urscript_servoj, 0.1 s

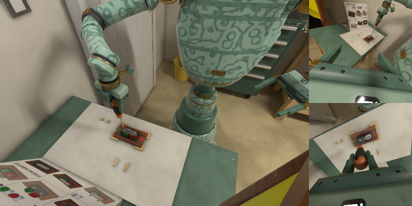R joints 20 69 -28 116 105 -112 93, 352 -393 233, -1 -1 -100, 38 92 -1, 33. L joints -19 46 -2 138 101 -58 152, 303 143 306, 34 -86 -39, -92 -38 5, 110. Torso joints 456. Base. Camera 725 -185 709, -65 -11 -75, -15 99 -1
servoj([0.3523, 1.2115, -0.4804, 2.0218, 1.8302, -1.9481, 1.6173]) # right
rq_move(178) # right
servoj([-0.3255, 0.7996, -0.0268, 2.4083, 1.7657, -1.0081, 2.6508]) # left
rq_move(0) # left
set_torso([0.456])
set_base([0.000, 0.000, 0.0000])

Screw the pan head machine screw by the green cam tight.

servoj([0.3322, 1.1807, -0.4390, 2.0209, 1.8461, -2.0033, 1.1324]) # right
rq_move(200) # right
servoj([-0.3265, 0.8013, -0.0242, 2.4110, 1.7667, -1.0078, 2.6526]) # left
set_torso([0.455])
